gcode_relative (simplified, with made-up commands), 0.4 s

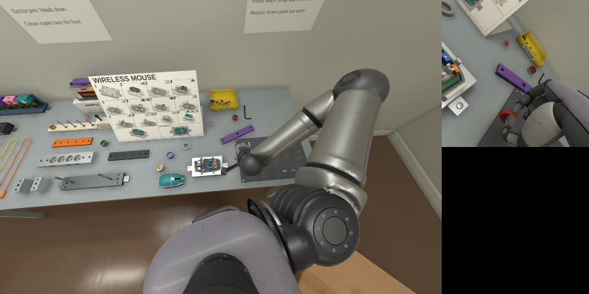R 329 -179 63, 0 -1 -100, 97 -25 0, 0, tips 14 31 90, 16 46 92, 6 36 56, -8 35 50. Base. Head -20 64. Camera 109 -24 686, 42 -15 -90, -34 -94 0

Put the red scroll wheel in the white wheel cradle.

G91 G1 X11.8 Y68.6 Z-0.4
